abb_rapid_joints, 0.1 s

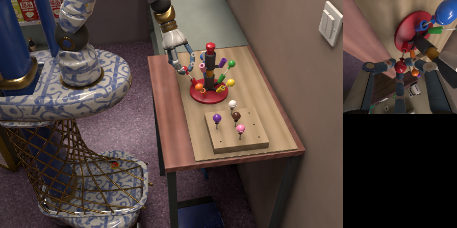R joints 7 22 34 134 -69 50 127, 430 16 109, 29 -47 -83, 64 -56 53, 21, tips 0 -18 146, 18 10 146, -15 9 146. Torso joints 542. Base. Camera 390 -1074 916, -1 73 -69, 100 -2 -4
MoveAbsJ [6.7,22.4,34.4,133.6,-69.4,49.7,126.8], vmax, fine, tool0;
g_MoveTo 21.3;
Set_thumb [0.0,-18.2,146.2];
Set_index [17.8,9.6,146.1];
Set_middle [-15.0,8.8,146.3];
Set_torso [542.5];
Set_base [0.0,0.0,0.0];

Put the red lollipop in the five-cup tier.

MoveAbsJ [6.7,22.3,34.4,133.7,-69.4,49.7,126.6], vmax, fine, tool0;
g_MoveTo 19.9;
Set_thumb [0.0,-18.3,146.3];
Set_index [17.9,9.7,146.2];
Set_middle [-15.1,8.9,146.4];
Set_base [0.1,0.0,0.0];
